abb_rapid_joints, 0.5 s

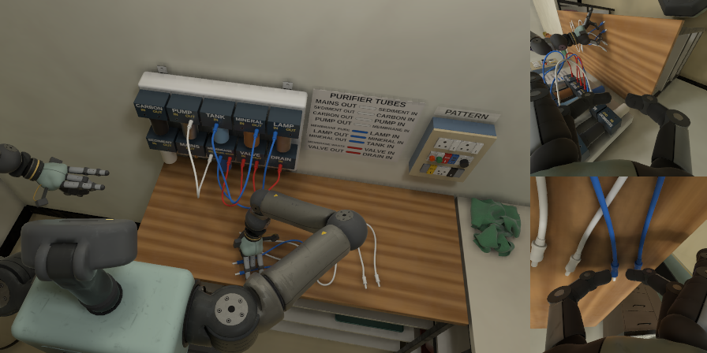R joints 84 45 -114 110 -62 2 -56, 389 -188 25, -21 16 -96, -86 -50 11, 18, tips 0 -19 129, 23 102 129, 0 17 131, -23 103 129. L joints 132 93 -118 127 -64 35 52, 407 267 321, 14 -69 -71, 0 71 -70, 18, tips 0 18 129, 23 -102 129, 0 -17 131, -23 -101 130. Torso joints 774. Base. Camera -133 -322 1329, 56 8 -83, 16 -99 2
T_ROB_R: MoveAbsJ [84.3,45.2,-114.0,110.3,-61.9,1.9,-56.5], vmax, fine, tool0;
T_ROB_R: g_MoveTo 18.0;
T_ROB_R: Set_thumb [0.0,-18.7,129.0];
T_ROB_R: Set_index [23.0,102.3,128.8];
T_ROB_R: Set_middle [0.0,17.0,130.8];
T_ROB_R: Set_ring [-23.0,102.5,129.3];
T_ROB_L: MoveAbsJ [131.8,92.6,-118.0,127.3,-64.0,35.2,52.0], vmax, fine, tool0;
T_ROB_L: g_MoveTo 18.0;
T_ROB_L: Set_thumb [0.0,18.3,128.5];
T_ROB_L: Set_index [23.0,-102.3,129.5];
T_ROB_L: Set_middle [0.0,-17.4,130.7];
T_ROB_L: Set_ring [-23.0,-101.3,130.5];
Set_torso [774.1];
Set_base [0.0,0.0,0.0];

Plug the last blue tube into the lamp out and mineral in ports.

T_ROB_R: MoveAbsJ [81.5,44.0,-114.7,107.5,-59.8,0.5,-58.3], vmax, fine, tool0;
T_ROB_R: g_MoveTo 17.8;
T_ROB_R: Set_thumb [0.0,-18.4,129.5];
T_ROB_R: Set_index [23.0,102.1,129.1];
T_ROB_R: Set_middle [0.0,17.1,130.8];
T_ROB_R: Set_ring [-23.0,102.2,128.7];
T_ROB_L: g_MoveTo 18.3;
T_ROB_L: Set_thumb [0.0,18.6,128.6];
T_ROB_L: Set_index [23.0,-103.0,129.2];
T_ROB_L: Set_middle [0.0,-17.5,130.6];
T_ROB_L: Set_ring [-23.0,-102.9,129.6];
Set_base [-0.1,0.0,0.0];
